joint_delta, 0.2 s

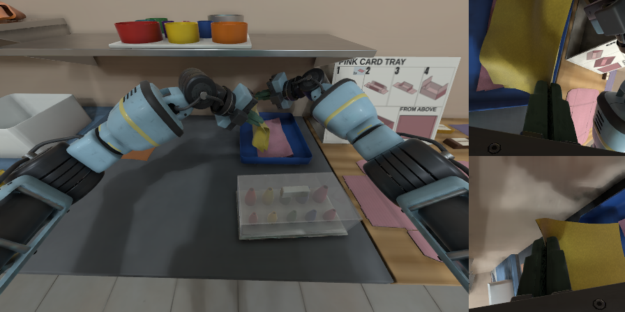R joints 111 13 -55 39 -84 46 28, 820 -77 136, 59 69 -42, 1 -52 -85, 2. L joints 108 19 -64 85 -102 57 -108, 632 -58 139, 36 -72 -59, 2 -63 78, 2. Torso joints 349. Base. Head 2 44. Camera 216 2 393, 72 2 -70, 3 -100 0

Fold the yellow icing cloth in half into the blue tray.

R509505479492480515492502 L510474481477488513501498 B500500500
